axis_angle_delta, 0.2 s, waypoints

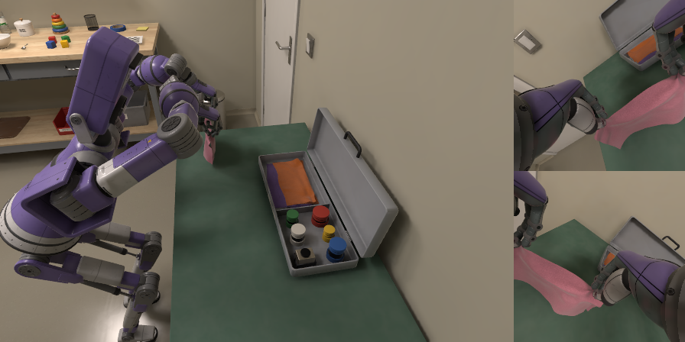R 458 173 958, 1 0 -100, 100 0 1, 0, tips 15 41 123, 24 53 125, 6 55 124, -10 43 56. L 459 344 957, 0 0 -100, -100 0 0, 0, tips 16 -41 123, 23 -52 126, 6 -51 124, -10 -43 56. Base. Camera 456 -856 1613, 13 76 -64, 99 -17 0

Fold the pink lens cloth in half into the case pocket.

right position: 0.8 -4.7 0.1; rotation: -0.42 0.69 -0.58 0.4; thumb: 0.1 0.7 -0.2; index: -0.1 -0.5 -0.2; middle: 0.1 -0.2 -0.2; ring: 0.0 -0.1 0.1
left position: 0.8 -4.7 0.1; rotation: -0.47 -0.52 -0.72 0.1; thumb: 0.1 -0.8 -0.3; index: -0.1 0.5 -0.2; middle: 0.1 0.2 -0.1; ring: 0.0 0.0 0.0
base: 0.0 0.0 0.0
